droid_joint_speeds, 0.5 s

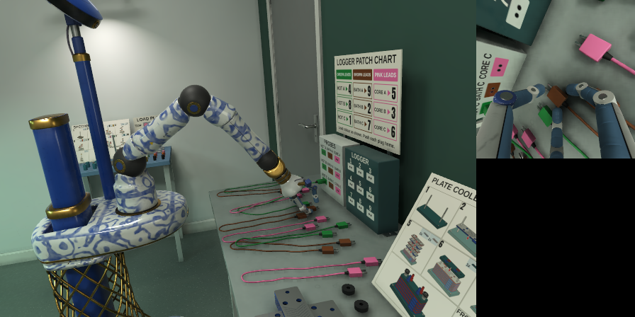R joints 32 50 31 101 71 -11 86, 675 -73 24, 60 2 -80, -80 -1 -60, 42, tips 0 -28 147, 24 14 146, -25 18 146. Torso joints 527. Base. Camera 257 -1191 547, 14 95 -26, 98 -18 -10

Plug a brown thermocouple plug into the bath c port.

[-0.04, -0.01, -0.04, -0.03, 0.07, 0.03, -0.05, 0.68, 0.000, 0.000, 0.000, 0.000, 0.000, 0.000, 0.003, -0.006, 0.001, 0.000, 0.000, 0.000, 0.000]
